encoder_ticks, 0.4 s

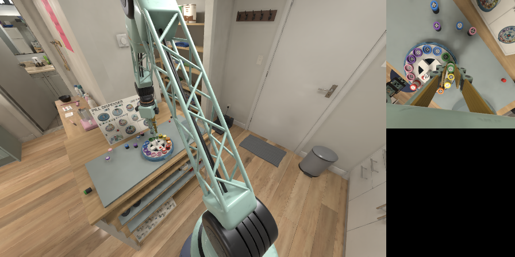R joints 12 39 106 1 34 -54, 763 -151 114, 1 1 -100, 66 -75 0, 25. Torso joints 166. Base. Camera 41 150 746, 55 -54 -64, -70 -71 0
2184,2488,3260,2062,2440,1430,25,166,0,0,2048

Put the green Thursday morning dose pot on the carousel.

2182,2490,3259,2052,2441,1440,20,166,0,0,2048
